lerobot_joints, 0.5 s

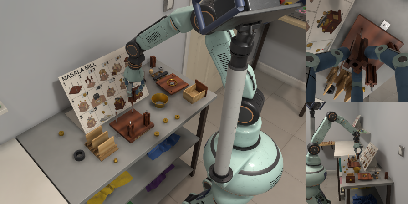R joints -18 22 105 2 42 -165, 471 164 165, 8 8 -99, -100 -1 -8, 27, tips 0 -20 146, 19 11 147, -19 11 146. Torso joints 305. Base. Camera -310 814 1049, 51 -52 -68, -70 -71 2
{"j1.pos": -17.7, "j2.pos": 21.8, "j3.pos": 104.8, "j4.pos": 1.7, "j5.pos": 42.1, "j6.pos": -164.6, "grip.pos": 19, "thumb_x.pos": 0.0, "thumb_y.pos": -20.3, "thumb_z.pos": 146.0, "index_x.pos": 18.6, "index_y.pos": 10.6, "index_z.pos": 146.7, "middle_x.pos": -19.2, "middle_y.pos": 11.0, "middle_z.pos": 146.4, "t1.pos": 304.6, "forward.pos": 0.0, "left.pos": 0.0, "turn_left.pos": 0.0}

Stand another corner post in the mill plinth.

{"j1.pos": -17.7, "j2.pos": 23.6, "j3.pos": 105.8, "j4.pos": 1.8, "j5.pos": 39.2, "j6.pos": -164.7, "grip.pos": 8, "thumb_x.pos": 0.0, "thumb_y.pos": -18.8, "thumb_z.pos": 145.0, "index_x.pos": 11.0, "index_y.pos": 8.9, "index_z.pos": 143.8, "middle_x.pos": -11.5, "middle_y.pos": 9.7, "middle_z.pos": 143.6, "t1.pos": 304.6, "forward.pos": 0.0, "left.pos": 0.0, "turn_left.pos": 0.0}
